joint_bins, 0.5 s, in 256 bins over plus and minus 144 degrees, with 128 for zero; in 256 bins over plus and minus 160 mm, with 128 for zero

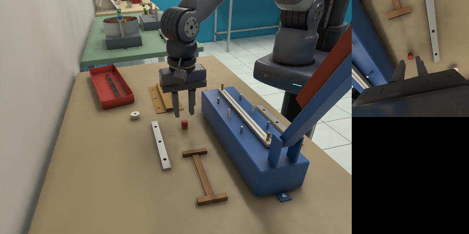R joints 3 52 68 0 60 -64, 605 -26 58, 0 0 -100, 87 -49 0, 30. Torso joints 496. Base. Camera 983 391 399, -54 -65 -54, -74 67 -5

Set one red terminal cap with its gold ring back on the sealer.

128 131 128 128 124 128 69 128 128 128 128
